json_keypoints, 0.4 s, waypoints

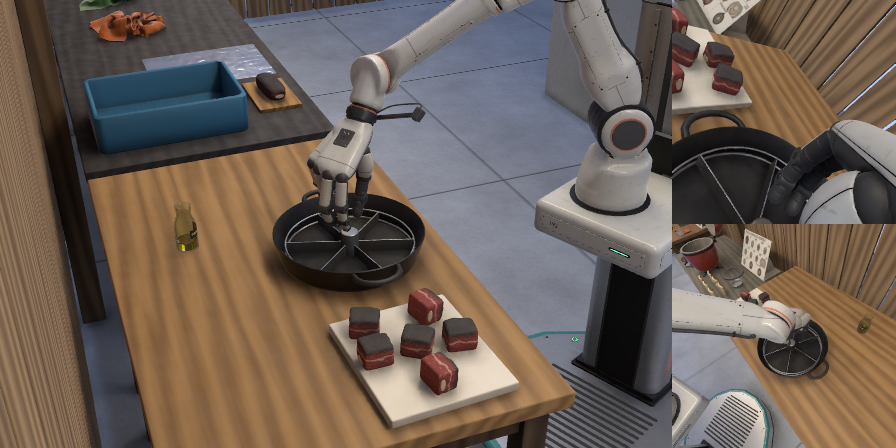R 554 -313 99, 0 0 -100, 98 18 0, 34, tips 22 38 177, 34 93 179, 8 93 178, -15 61 79, -32 59 72. Camera 1654 835 1042, -58 -63 -52, -72 69 -2
{"arm": {"points": [553.9, -313.2, 218.6, 527.6, -317.5, 98.6, 580.2, -307.8, 98.6], "thumb": [22.0, 38.2, 176.8], "index": [34.1, 93.4, 178.9], "middle": [8.5, 92.5, 177.7], "ring": [-14.7, 60.6, 79.2], "little": [-31.5, 59.4, 72.1]}}

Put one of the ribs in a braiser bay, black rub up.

{"arm": {"points": [609.6, -199.4, 241.7, 568.5, -212.3, 121.8, 649.8, -185.6, 121.6], "thumb": [21.9, 22.5, 176.8], "index": [34.1, 110.0, 177.8], "middle": [8.5, 109.9, 177.7], "ring": [-14.5, 57.9, 89.2], "little": [-30.1, 55.6, 83.8]}}
